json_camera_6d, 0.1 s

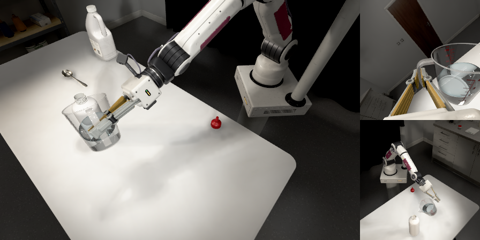R -206 24 495, -69 70 -21, -52 -27 81, 7. Camera 691, -1 -63 -78
{"arm": {"position": [-0.206, 0.024, 0.495], "rotation": [-0.504, -0.663, -0.553, -0.524, -0.274, 0.806], "gripper": 0.007}}

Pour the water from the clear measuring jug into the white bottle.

{"arm": {"position": [-0.210, 0.018, 0.498], "rotation": [-0.509, -0.663, -0.549, -0.529, -0.263, 0.807], "gripper": 0.000}}
